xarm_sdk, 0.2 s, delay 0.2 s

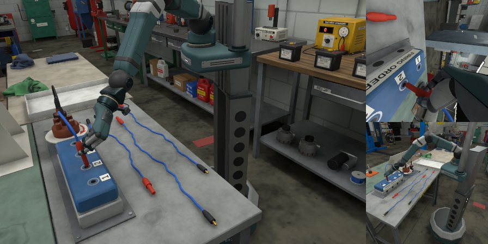R 583 550 994, 79 4 -61, -13 99 -11, 7, tips 19 32 124, 15 62 125, 7 45 63. Base. Camera 415 1296 1414, -17 -88 -45, -98 21 -5
arm.set_servo_cartesian([583.1, 549.9, 994.1, -169.7, 51.6, -164.3])
arm.set_gripper_position(59)
arm.move_thumb(19.4, 31.9, 123.7)
arm.move_index(15.5, 62.2, 125.1)
arm.move_middle(6.6, 44.9, 62.5)
base.move(0.0, 0.0, 0.0)

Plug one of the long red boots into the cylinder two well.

arm.set_servo_cartesian([586.3, 545.7, 990.4, -169.7, 51.6, -164.7])
arm.set_gripper_position(0)
arm.move_thumb(17.4, 43.9, 119.7)
arm.move_index(17.7, 49.7, 121.3)
arm.move_middle(6.6, 45.0, 62.9)
